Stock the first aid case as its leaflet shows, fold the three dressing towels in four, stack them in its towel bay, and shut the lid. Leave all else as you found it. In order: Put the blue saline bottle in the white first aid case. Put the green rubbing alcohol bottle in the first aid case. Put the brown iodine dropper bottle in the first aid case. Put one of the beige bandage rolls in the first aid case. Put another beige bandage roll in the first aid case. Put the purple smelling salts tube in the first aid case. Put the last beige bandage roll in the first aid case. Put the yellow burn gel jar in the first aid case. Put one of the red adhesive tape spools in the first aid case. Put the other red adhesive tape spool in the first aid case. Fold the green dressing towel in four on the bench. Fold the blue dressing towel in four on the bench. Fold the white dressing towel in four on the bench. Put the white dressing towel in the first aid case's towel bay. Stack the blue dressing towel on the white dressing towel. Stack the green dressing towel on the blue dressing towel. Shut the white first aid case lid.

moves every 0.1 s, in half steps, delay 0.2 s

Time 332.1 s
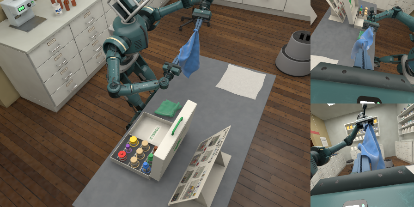C548 R518760586548478585587496450002e416770530 L547739616465565433413504548002e540736714

R537494461466504505500e530456499 L530536492508496482500
R539494460468504504500e533460502 L532536491509496479500
R537498461469504506500 L532534491509498479500
R539496460468504504500 L532534491510498481500
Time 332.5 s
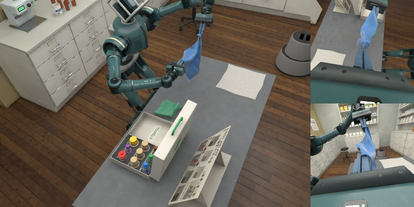C548 R525759577551501586585487450002e422761530 L554747614477575438413513547002e540735712

R537494461468504504500 L532534491508496482500e499492489
R536496462471504505500 L529532491508498482500
R529498470477504504500 L522524494506498485500
R520498479483504503500 L516518496506498490500
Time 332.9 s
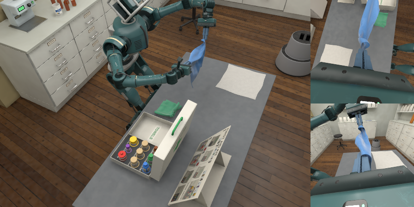C548 R533758569552521582585479451002e429755532 L561753613488581442414521547002e540735709

R509498488 L509510500
L504502500501500497500
hold
R500500500 L500500500
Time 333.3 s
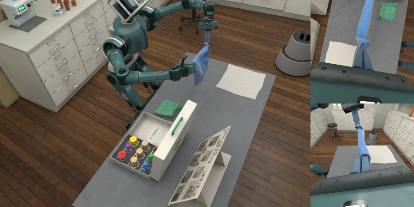C548 R537757564554533578584474453002e434751533 L564757612495584446416525547002e540734708

hold
hold
hold
hold
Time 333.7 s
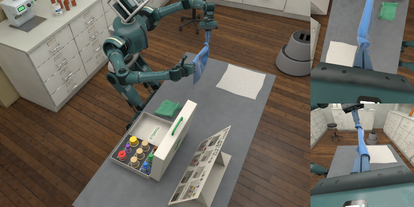C548 R537758564554533578584474452002e434751533 L564757612495584445416526547002e540734708

hold
hold
hold
hold
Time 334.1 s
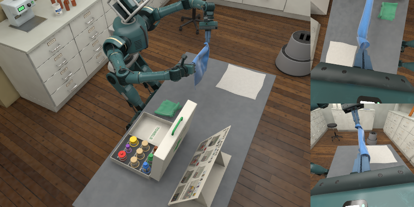C548 R537758564554533578584474452002e434751533 L564757612495584445416526547002e540734708

hold
hold
hold
hold
